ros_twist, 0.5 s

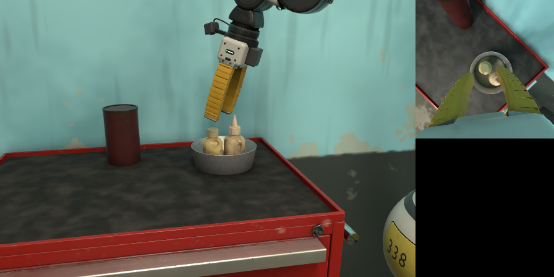R 422 -310 127, 25 -17 -95, -58 -82 0, 56. Camera 583 487 313, -16 -94 -29, -99 17 -1

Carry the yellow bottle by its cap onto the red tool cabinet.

twist: {linear: {x: 0.023, y: -0.015, z: -0.085}, angular: {x: -0.01, y: 0.01, z: 0.00}}
gripper: {position: 0.016}
